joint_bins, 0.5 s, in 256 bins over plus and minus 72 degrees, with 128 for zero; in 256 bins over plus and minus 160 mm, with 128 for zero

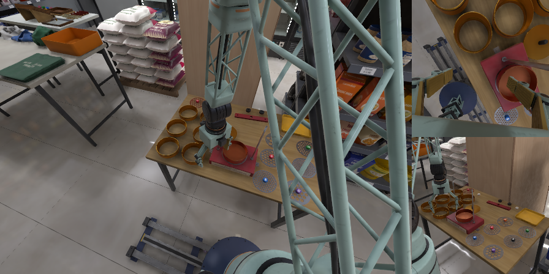R joints -38 39 133 -7 7 -12, 473 340 134, 2 -1 -100, 83 -55 2, 163. Torso joints 166. Base. Camera 51 235 854, 58 21 -79, 34 -94 0

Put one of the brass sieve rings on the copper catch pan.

117 139 110 130 136 142 235 128 128 128 128
